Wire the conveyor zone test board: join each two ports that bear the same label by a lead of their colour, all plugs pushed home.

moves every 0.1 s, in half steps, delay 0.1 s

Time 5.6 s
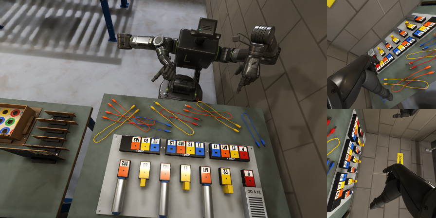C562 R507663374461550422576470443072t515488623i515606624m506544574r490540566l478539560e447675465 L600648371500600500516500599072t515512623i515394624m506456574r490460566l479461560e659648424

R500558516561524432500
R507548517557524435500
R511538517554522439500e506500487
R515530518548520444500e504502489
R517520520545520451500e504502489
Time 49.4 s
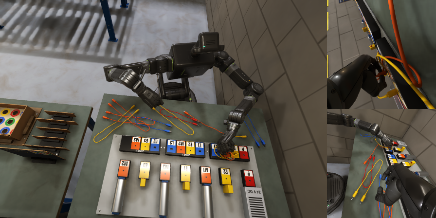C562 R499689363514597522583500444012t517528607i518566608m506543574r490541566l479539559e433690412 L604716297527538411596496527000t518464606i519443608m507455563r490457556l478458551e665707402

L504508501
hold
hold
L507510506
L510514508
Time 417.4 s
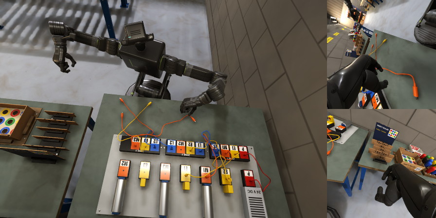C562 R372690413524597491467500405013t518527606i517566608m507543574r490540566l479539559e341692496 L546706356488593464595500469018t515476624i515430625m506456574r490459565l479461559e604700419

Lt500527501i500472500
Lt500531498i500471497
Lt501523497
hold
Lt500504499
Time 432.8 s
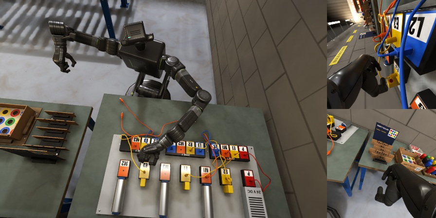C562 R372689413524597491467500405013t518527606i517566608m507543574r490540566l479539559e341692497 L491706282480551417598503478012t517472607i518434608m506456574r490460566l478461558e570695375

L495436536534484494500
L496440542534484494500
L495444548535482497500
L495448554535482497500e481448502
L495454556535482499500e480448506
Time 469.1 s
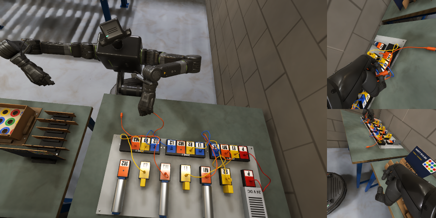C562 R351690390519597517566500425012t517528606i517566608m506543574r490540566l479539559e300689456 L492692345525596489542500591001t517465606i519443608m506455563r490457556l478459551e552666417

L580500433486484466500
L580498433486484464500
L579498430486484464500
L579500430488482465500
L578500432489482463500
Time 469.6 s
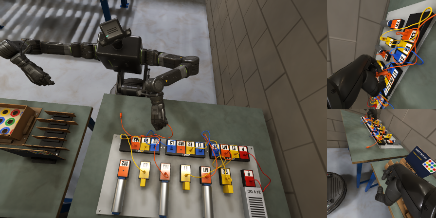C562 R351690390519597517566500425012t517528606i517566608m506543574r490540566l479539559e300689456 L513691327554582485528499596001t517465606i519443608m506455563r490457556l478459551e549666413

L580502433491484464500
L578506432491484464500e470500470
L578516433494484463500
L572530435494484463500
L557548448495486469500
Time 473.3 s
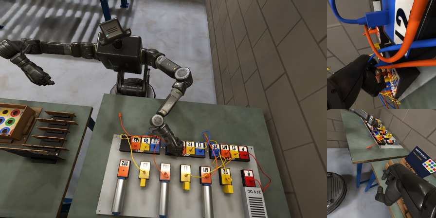C562 R351690390520597517566500425012t517528606i517566608m506543574r490540566l479539559e300689456 L541716304588548492507505600001t517465607i518443609m506454562r490456556l478458551e540677399

hold
hold
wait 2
L503512504
L502520505
L503526504
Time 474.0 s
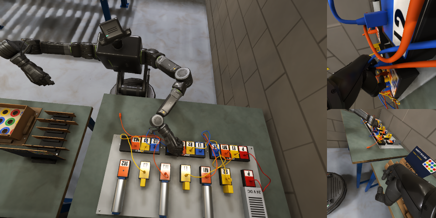C562 R351690390520597517566500425012t517528606i517566608m506543574r490540566l479539559e300689456 L541716304588548492507505600001t516465606i518443609m506454562r490456556l478458551e540677398

L503530504
L503524504
L503524504503500499500
hold
hold
L503510504502500501500t505479487i505522484
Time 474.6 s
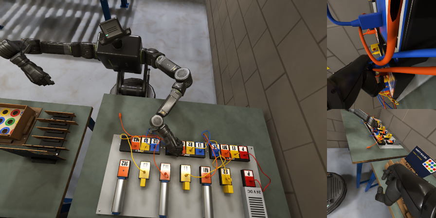C562 R351690390520597517566500425012t517528606i517566608m506543574r490540566l479539559e300689456 L541718304588547491506506600001t515464606i518443609m506454562r490456556l478458551e540679398

L501498503t504483490i504518488r500500499
L501492503500500500500t504486493i503515491
L501488503t504488494i503513492
Lt502489494i502512493
L500490504t501490495i502511494
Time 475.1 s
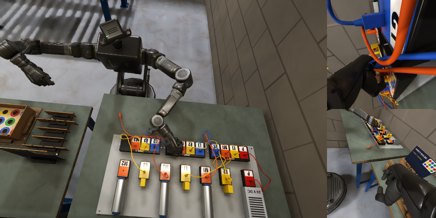C562 R351690390519597517566500425012t517528606i517566608m506543574r490540566l479539559e300689456 L541717304587548492506506600001t517465607i518444609m506454562r490457555l478458551e541678398

Lt501491495i502510494
Lt501491496i502509495
Lt501492496
hold
Li501508495
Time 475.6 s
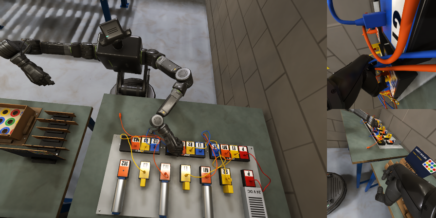C562 R352689390519597517566500425012t517528606i517566608m506543574r490540566l479539559e300689456 L541717304587548492506506600002t518466607i519444609m506454562r490457555l478458551e541678399

L499496502t500493497i501507496m500501501r500501501l500500501
Lt499498498i500500497m500501505r500502504l500500503
Lt499504499i499493498m500502509r500502508l501502507
Lt499506500i499491499m500500508r500501506l501502504
L482488505t499507501i499492500m500500506l500501502e486486493
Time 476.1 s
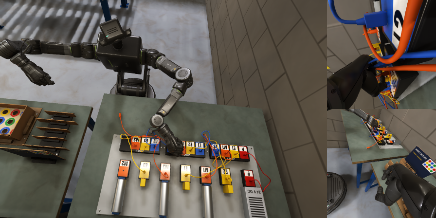C562 R352689390519597517566500425012t517528606i517566608m506543574r490540566l479539559e300689456 L541716304587548491506507600003t518467607i518441607m506456567r490459560l478459554e541678399

L449464508502498501500t499503500m500501503r500500502l500500502
L431438513502504505500t500501499i500499500m500500502r500500502
L444428515502512514500m500500501r500500502
L463430517503520521500m500500501l501500501
L470438521505526527500r500501501
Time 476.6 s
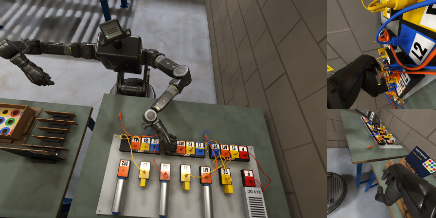C562 R351690390520597517566500425012t517528606i517566608m506543574r490540566l479539559e300689456 L530706306585551489509506599012t517472606i518434608m506456574r490459565l478460558e538672399

L463452524508528529500l500500501
L456466530508528529500r500501501l500501501e527488531
L449478535510528529500
L446484538511528528500
L446492536514528527500
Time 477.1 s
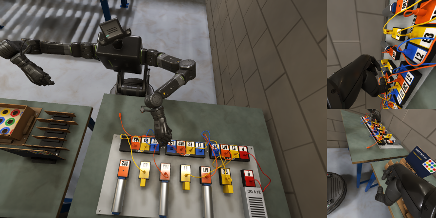C562 R351690390520597517566500425012t517528606i517566608m506543574r490540566l479539559e300689456 L518695312565571474532505595012t518472606i518434608m506457574r490460566l478461559e545668407

L445496535514528527500
L445498535515528528500
L444498537516528526500
L446498538517528524500e506504505
L444500537519528525500
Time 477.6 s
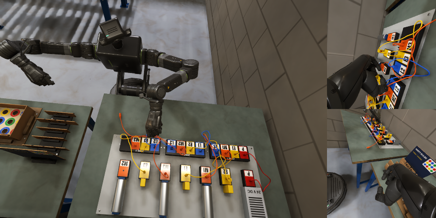C562 R351690390519597517566500425012t517528606i517566608m506543574r490540566l479539559e300689456 L502695320540587471554504584012t518472606i518434608m506457574r490460566l478461560e549671410

L445498535520528523500
L445498535521528521500
L444500537521528521500
L445504535523528520500
L445508535524528519500
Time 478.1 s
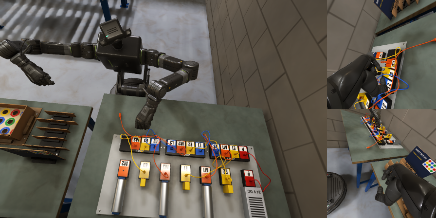C562 R351690390519597517566500425012t517528606i517566608m506543574r490540566l479539559e300689456 L487696330515597480572503569012t518472606i518434608m506457574r490460566l478461560e549672409

L443510534525528517500e480506477
L445514535525528517500
L446516533526526515500
L447522534527526513500
L447526534528528512500
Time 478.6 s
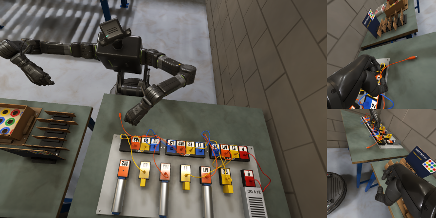C562 R351690390519597517566500425012t517528606i517566608m506543574r490540566l479539559e300689456 L471699339498600501587501549012t518472606i518434608m506457574r490460566l478461560e544675403

L448528532528528512500
L449532531529526510500
L452534530527526509500e460522464
L455540529528528507500e457524465
L458544526529528505500
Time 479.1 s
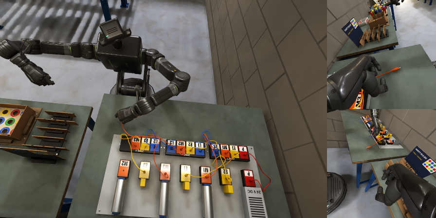C562 R351690390519597517566500425012t517528606i517566608m506543574r490540566l479539559e300689456 L457707348492596527596500527012t518472606i518434608m506457574r490460566l478461560e536681394

L463552524531526504500
L471550519525522503500
L482550514517516502500
L491542509509510500500
L499530506504504500500
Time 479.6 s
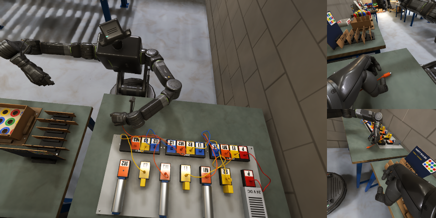C562 R351690390519597517566500425012t517528606i517566608m506543574r490540566l479539559e300689456 L448720354497587549600500506012t518472606i518434608m506457574r490460566l478461560e525690386

L501516503
hold
hold
hold
L496506509500494500500e507496504
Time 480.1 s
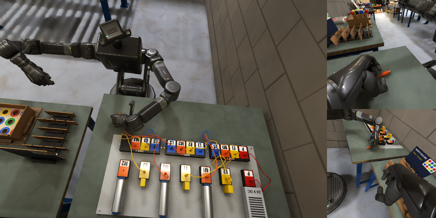C562 R351690390519597517566500425012t517528606i517566608m506543574r490540566l479539559e300689456 L448724354498586551600500504012t518472606i518434608m506457574r490460566l478461560e524693385

L490516515500488500500
L490526515497484501500
L495530511497484501500
L496526507
L501516503
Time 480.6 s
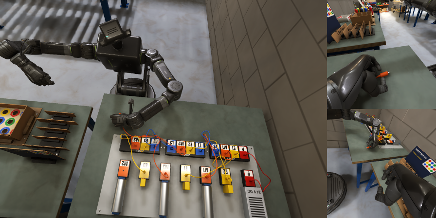C562 R351690390520597517566500425012t517528606i517566608m506543574r490540566l479539559e300689456 L446729357493586550599500514012t518472606i518434608m506457574r490460566l478461560e529694387

L501506503
hold
hold
L502498501
hold
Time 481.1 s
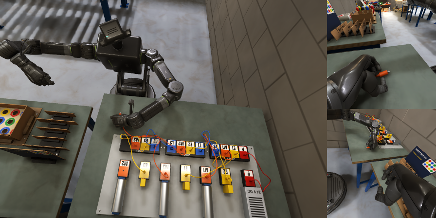C562 R351690390520597517566500425012t517528606i517566608m506543574r490540566l479539559e300689456 L446732357493586550599500515012t518472606i518434608m506457574r490460566l478461560e529695387

Lt500495500i500505500
hold
Li501505500
Lt500498500i501505500
Li501505500
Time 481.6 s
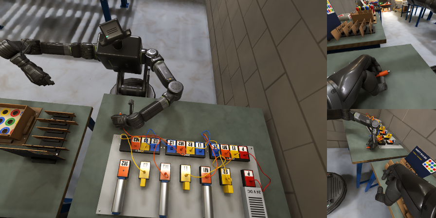C562 R351690390520597517566500425012t517528606i517566608m506543574r490540566l479539559e300689456 L446732357493586550599500515005t518468606i518438608m506457574r490460566l478461560e529695387

Lt500498500i500505500
Lt500498498i500504498
Lt501487493i502513492m500500497r500499498l501499498
Lt503478487i505520486r500500497
Lt503476486i503522484m500500497r500500497l501500497
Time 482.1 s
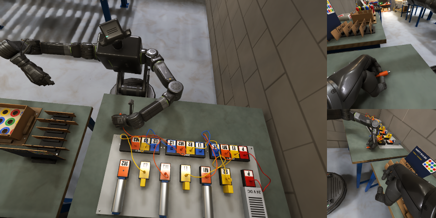C562 R351690390520597517566500425012t517528606i517566608m506543574r490540566l479539559e300689456 L445732357493586550599500515001t517466606i520443608m506457573r490460566l479461559e529695387

L498480504t504476484m500500497r500500497l501500497
L496446504t504476484i504523483m500500497r500500497
L489426508m500500497r500500497l500500498e489464499
L485432513m500500497r500500497l500500498e486466497
L486458511e487478498
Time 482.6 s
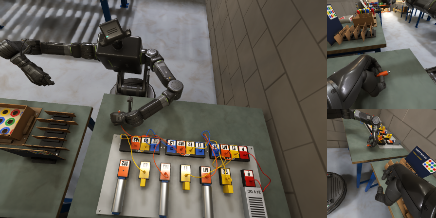C562 R351690390519597517566500425012t517528606i517566608m506543574r490540566l479539559e300689456 L444723358493586550599500515000t517465606i519443609m506457568r490460561l479460555e528691387

L493478505m500500497r500499497l500499498
hold
hold
Lm500499498r500499499l500499499
L501498503500498500500
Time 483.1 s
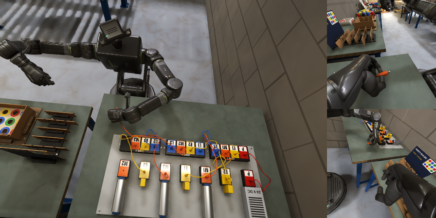C562 R351690390519597517566500425012t517528606i517566608m506543574r490540566l479539559e300689456 L442718359493586550599500515000t517465606i519443609m506456564r490459557l479459552e527688387

L493496505496490500500
L483492507494482499500t504477484m500499499r499499499l500499499
L471488513492472498500
L466486514490466497500
L463486515488462496500
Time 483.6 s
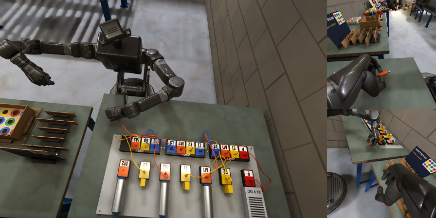C562 R351690390520597517566500425012t517528606i517566608m506543574r490540566l479539559e300689456 L437717360487588545595499530001t517465606i519443609m506455562r490458556l478458551e529686389

L464486514488462496500e505452516
L467488513488466496500
L474486507489472495500
L494480477483484489500
L514470444473494482500
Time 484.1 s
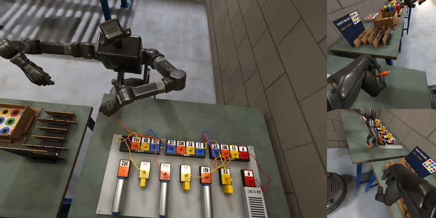C562 R351690390520597517566500425012t517528606i517566608m506543574r490540566l479539559e300689456 L429714361480593531583500556001t517465606i519443609m506455562r490458556l478458551e530675393

L526466426468498480500
L528464425467498477500e474466503
L527466427467500477500e470464503
L527466427467500477500e468466502
L528468425467500477500
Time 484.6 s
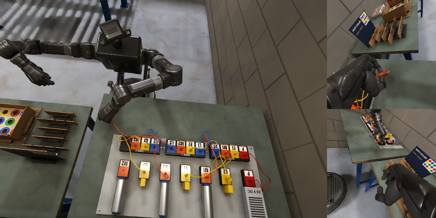C562 R351690390519597517566500425012t517528606i517566608m506543574r490540566l479539559e300689456 L435706341498600503582500557001t517465606i519443609m506455562r490458556l478458551e524666393

L528472425467498477500
L531480424467498477500
L531482424467500477500
L532486422465500476500e471490495
L532492422465500476500e473492496
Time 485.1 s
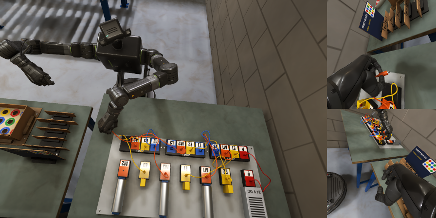C562 R351690390519597517566500425012t517528606i517566608m506543574r490540566l479539559e300689456 L443700320519595475582499558001t517465606i519443609m506455562r490458556l478458551e517662392

L533496425467498477500e474496494
L534498423467498477500
L533498425467500477500
L534500423467500477500
L533500425469500478500
